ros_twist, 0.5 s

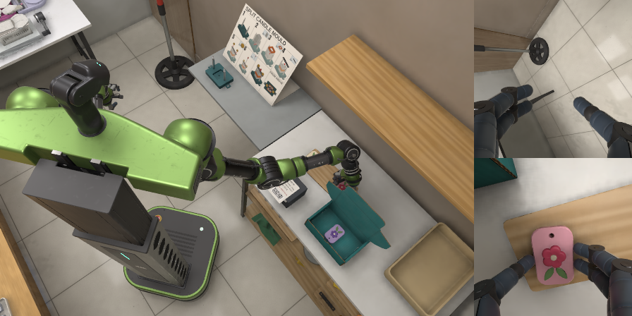R 341 -779 826, 0 0 -100, 73 69 0, 50, tips 0 -33 145, 12 34 147, -12 34 147. L 580 391 807, 60 7 -80, -79 -9 -60, 53, tips 0 36 145, 12 -34 147, -12 -34 147. Base. Camera -329 -442 2271, 43 9 -90, 23 -97 1

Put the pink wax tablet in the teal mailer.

right_twist: {linear: {x: 0.004, y: 0.004, z: 0.041}, angular: {x: 0.00, y: 0.00, z: 0.00}}
right_gripper: {position: 0.032}
right_thumb: {thumb_x: 0.000, thumb_y: 0.023, thumb_z: -0.006}
right_index: {index_x: 0.000, index_y: -0.017, index_z: -0.004}
right_middle: {middle_x: 0.000, middle_y: -0.019, middle_z: -0.004}
left_twist: {linear: {x: 0.000, y: 0.000, z: 0.000}, angular: {x: 0.00, y: 0.00, z: 0.00}}
left_gripper: {position: 0.053}
left_thumb: {thumb_x: 0.000, thumb_y: 0.000, thumb_z: 0.000}
left_index: {index_x: 0.000, index_y: 0.000, index_z: 0.000}
left_middle: {middle_x: 0.000, middle_y: 0.000, middle_z: 0.000}
cmd_vel: {linear: {x: 0.000, y: 0.000}, angular: {z: 0.000}}
